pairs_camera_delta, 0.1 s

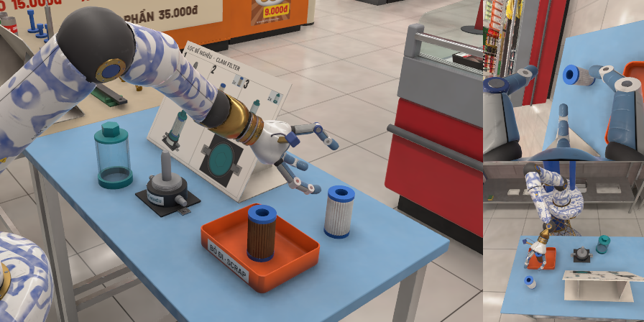R 148 10 1090, 82 43 38, -55 78 31, 90, tips 0 -53 146, 45 26 147, -46 26 147. Base. Camera 1498, 2 -88 -48

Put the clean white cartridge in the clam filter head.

position x=+18 y=+11 z=+18 rotation rx=+0.1 ry=+0.0 rz=-0.4 grip=+1 thumb thumb_x=+0 thumb_y=+0 thumb_z=+1 index index_x=+0 index_y=+0 index_z=+0 middle middle_x=+0 middle_y=+0 middle_z=+0 | base forward=+0 left=+0 turn_left=+0.0
